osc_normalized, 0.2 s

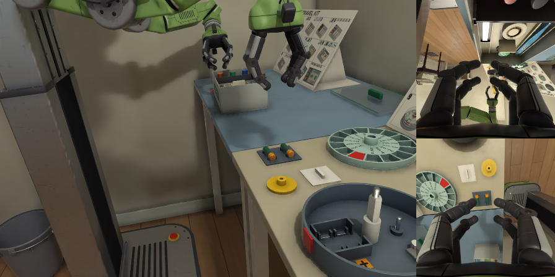R 434 -337 996, 0 0 -100, -100 7 0, 30, tips 19 -23 147, 18 23 147, -18 23 146, -18 -23 147. L 412 158 948, -5 -77 -64, 100 -8 2, 18, tips 18 17 147, 18 -17 146, -18 -17 146, -18 17 147. Base. Camera 229 -894 1147, 10 91 -41, 98 -15 -11

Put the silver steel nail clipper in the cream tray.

[0.000, 0.000, 0.000, 0.000, 0.000, 0.000, 0.51, 0.000, 0.000, 0.000, 0.000, 0.000, 0.000, 0.000, 0.000, 0.000, 0.000, 0.000, 0.000, 0.002, -0.023, 0.010, 0.223, -0.017, 0.003, 0.71, 0.000, 0.000, 0.000, 0.000, 0.000, 0.000, 0.000, 0.000, 0.000, 0.000, 0.000, 0.000, 0.000, 0.000, 0.000]
